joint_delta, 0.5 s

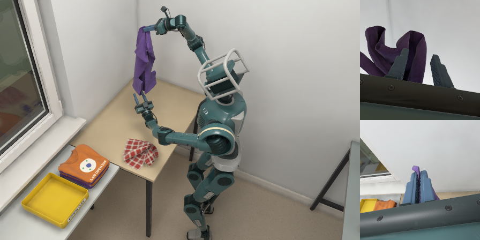R joints 125 47 -63 92 -116 97 45, 507 -287 709, 92 -11 -38, -14 -99 -4, 5. L joints 68 -16 -117 45 -78 -58 -13, 550 -255 252, 53 -72 45, 81 59 0, 41. Torso joints 450. Base. Camera 191 1342 1649, 3 -71 -70, -99 -12 7

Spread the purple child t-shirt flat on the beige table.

R500500500500500500500501 L530500523518516527486500 B500500500
